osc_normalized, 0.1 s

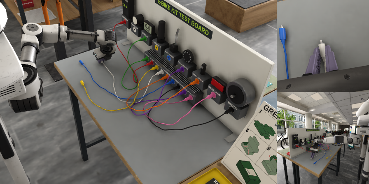R 717 342 21, -4 49 -87, 100 8 0, 12. Base. Camera 141 -952 1036, 40 63 -67, 84 -54 0

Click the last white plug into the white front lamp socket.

[0.000, -0.001, 0.111, -0.001, 0.000, -0.056, 1.00, 0.000, 0.000, 0.000]
